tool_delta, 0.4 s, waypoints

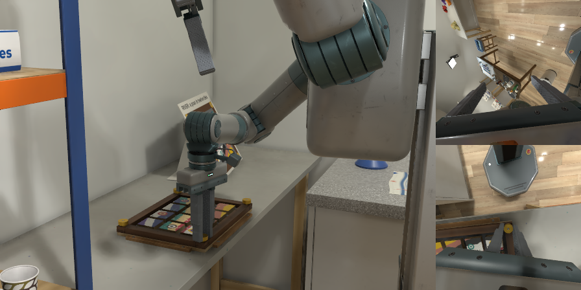R -33 497 1183, 0 100 0, -63 0 -77, 25. L -31 20 775, 23 64 -74, 20 71 67, 128. Base. Camera 539, 0 23 97, 100 -1 0

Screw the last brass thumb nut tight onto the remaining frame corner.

R500501499500500548475 L500500500500500500500 B500500500
